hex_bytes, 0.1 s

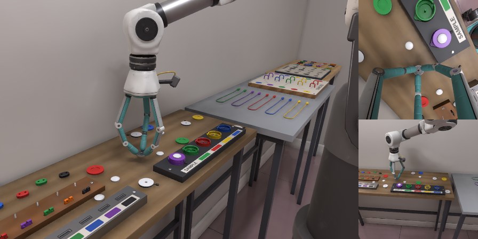R -75 340 674, 0 100 0, -12 0 -99, 14, tips 0 -12 198, 13 6 199, -13 6 199. Base. Camera 374, 2 35 93, 100 -6 0

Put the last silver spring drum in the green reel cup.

8BB7B27B7800800800FFF80080D7F97F37FA7F980D7FA7F9800800800
